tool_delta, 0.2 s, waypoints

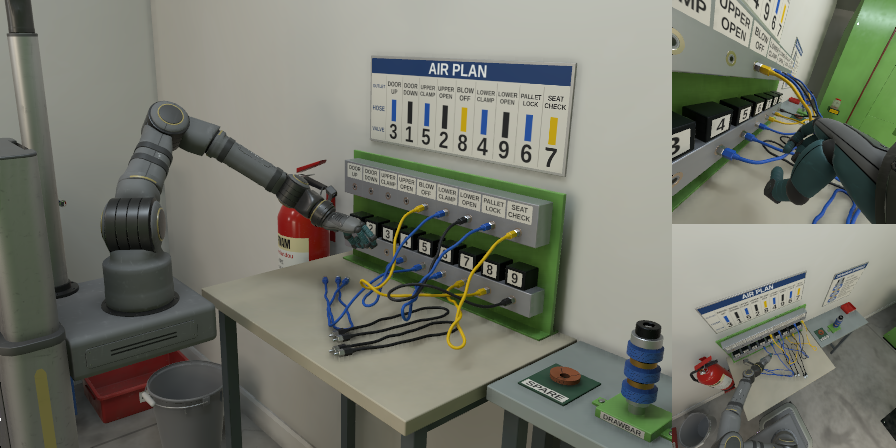R 73 465 1393, 55 83 13, 57 -25 -78, 13, tips 14 21 91, 14 57 92, 5 37 62. Base. Camera 1426, 0 28 96, 100 0 0

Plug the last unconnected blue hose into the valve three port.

R511481489521482474501t500500500i500500500m500500499 B500500500
